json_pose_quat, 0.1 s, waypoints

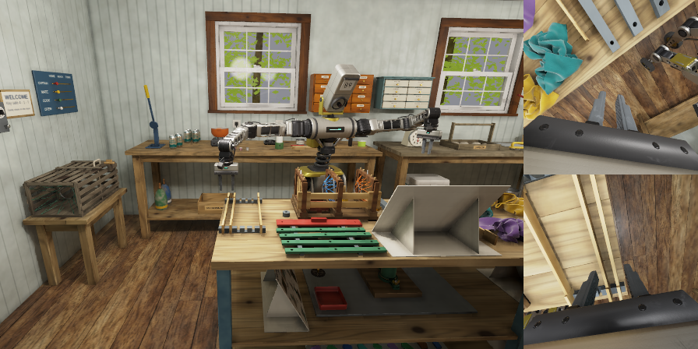R 330 -674 947, 0 0 -100, -19 -98 0, 46. L 360 431 1092, 0 0 -100, -87 -50 0, 19. Base. Camera 1643 -830 1403, -93 23 -28, 24 97 1
{"right": {"position": [0.330, -0.674, 0.947], "rotation": [0.001, -0.995, 0.095, -0.001], "gripper": 0.046}, "left": {"position": [0.360, 0.431, 1.092], "rotation": [0.001, -0.865, 0.502, 0.000], "gripper": 0.019}, "base": [0.000, 0.000, 0.000]}

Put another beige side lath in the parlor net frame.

{"right": {"position": [0.331, -0.675, 0.937], "rotation": [0.001, -0.995, 0.100, -0.001]}, "left": {"position": [0.359, 0.431, 1.092], "rotation": [0.000, -0.867, 0.499, 0.002]}, "base": [0.000, 0.000, 0.001]}
